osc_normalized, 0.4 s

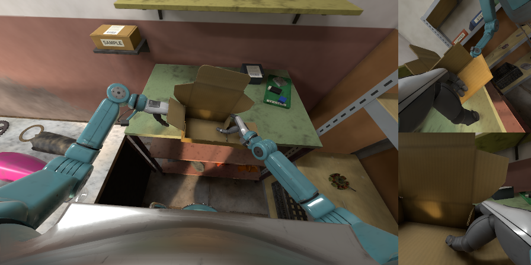R 527 -76 821, 28 81 -52, 95 -16 25, 55, tips 32 17 123, 18 90 124, 4 84 125. L 481 137 879, 4 -36 -93, -10 93 -37, 49, tips 15 -10 124, 21 -77 125, 5 -70 123. Base. Head 4 57. Camera 140 6 1339, 54 4 -84, 7 -100 0

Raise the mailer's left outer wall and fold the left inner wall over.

[0.000, 0.000, 0.000, 0.000, 0.000, 0.000, -0.27, 0.000, 0.000, 0.000, 0.000, 0.000, 0.000, 0.000, 0.000, 0.000, -0.002, 0.001, 0.001, 0.000, 0.000, 0.000, -0.64, 0.000, 0.000, 0.000, 0.002, -0.037, -0.005, -0.008, -0.064, -0.014, 0.000, 0.000, 0.000, 0.000, 0.000]
